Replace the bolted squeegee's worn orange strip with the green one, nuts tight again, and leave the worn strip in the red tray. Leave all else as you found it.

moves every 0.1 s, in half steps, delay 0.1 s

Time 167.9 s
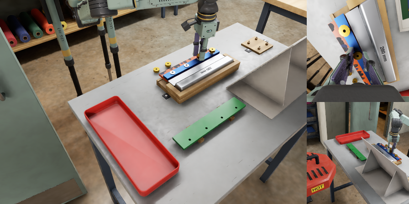C546 R543633440500600500523500403023e454587449

R500500502500420500500
R498498502500394500500
R498498500500384500500
R500498500500382500500
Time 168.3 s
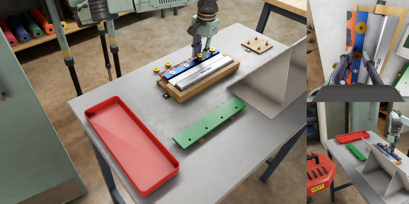C546 R543633440500600500577500436023e455589448

R500498500500384500500
R500498500500382500500
R500498500500382500500
R500498500500386500500
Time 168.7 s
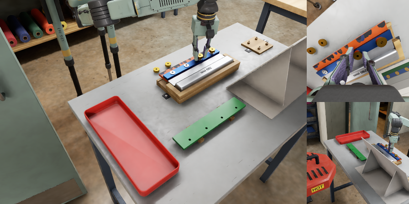C546 R543633441500600500598500520023e455593446

R500498500500386500500
R500498500500382500500
R502498500500382500500
R500498500500382500500
